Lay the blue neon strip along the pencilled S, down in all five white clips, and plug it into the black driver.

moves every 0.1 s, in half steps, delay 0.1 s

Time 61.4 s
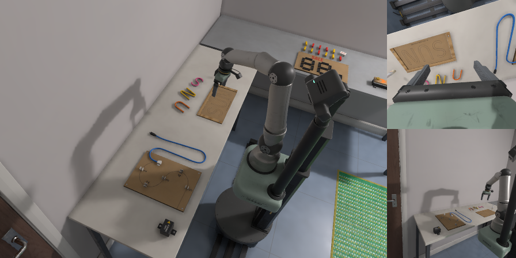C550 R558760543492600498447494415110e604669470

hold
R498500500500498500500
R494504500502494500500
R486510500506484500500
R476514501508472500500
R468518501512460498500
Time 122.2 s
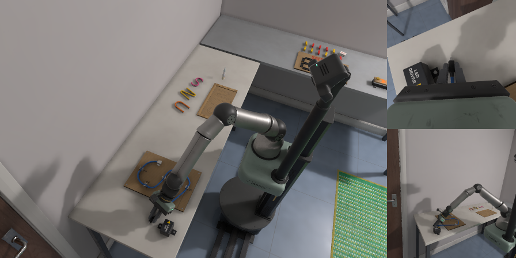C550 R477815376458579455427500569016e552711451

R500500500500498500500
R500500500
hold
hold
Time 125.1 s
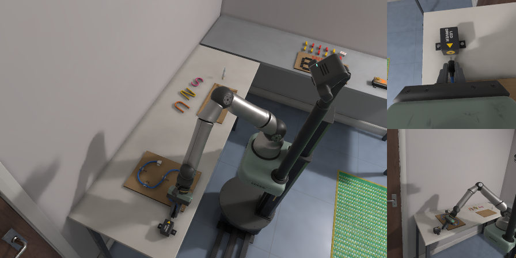C550 R502815382476578443408500539016e549707472

R496500490
R495500486
R495500484
R493500484
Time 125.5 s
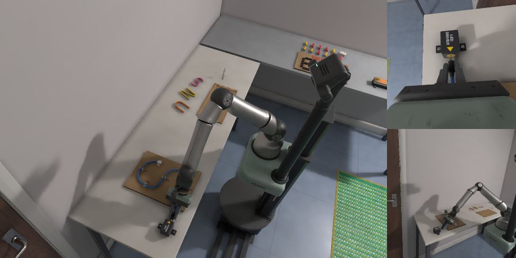C550 R501815379476578443408500539016e549708471

R491500486
R493500484
R493500482
R493500480
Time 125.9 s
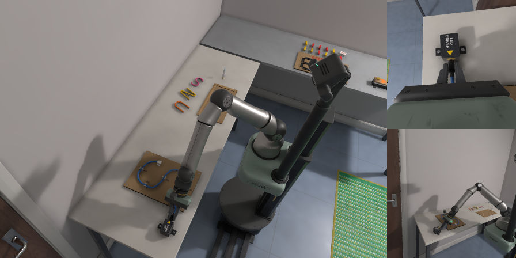C550 R500815378476579443408500539016e548709469

R493500480
R493500484
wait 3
R495500486
R498500490
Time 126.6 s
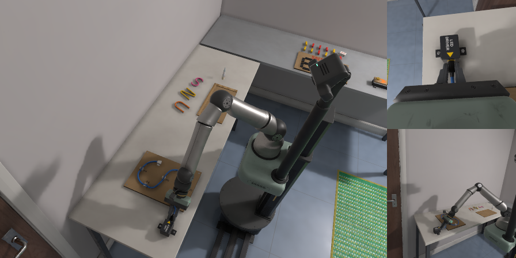C550 R500815377476579444408500539015e548709468

R498500494
R500500496
R502500500
R502500502
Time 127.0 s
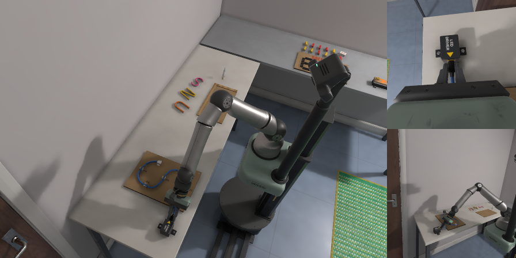C550 R500815377476579443408500539015e548709468

R504500504
hold
hold
R500500500500500500500
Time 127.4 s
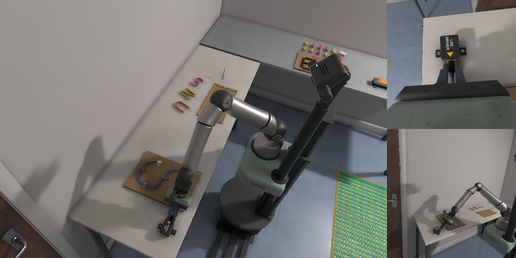C550 R500815377475578442408500539015e549709469

hold
hold
hold
R500500502500500500517
hold
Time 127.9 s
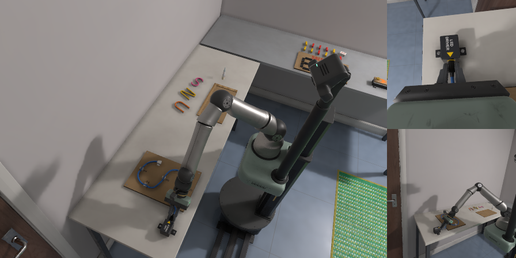C550 R500815377475578442408500539021e549709469

hold
hold
R502496502
R504488506
R504476512500498500503
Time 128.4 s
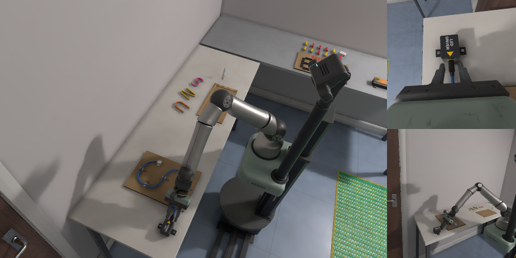C550 R500814378475578442408500539032e549708469

R505458520
R505440532500500500507
R506424544
R506420552500500498507
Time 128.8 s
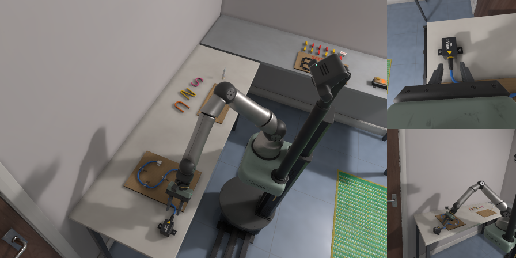C550 R501804383475578442408500539041e552703476

R504420554
R504430546
R503450534
R503472520
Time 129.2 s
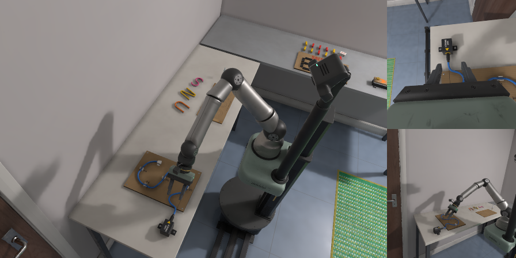C550 R502787394476578443408500539048e560696491

R500488508
R500498500500500500503
hold
R498500500
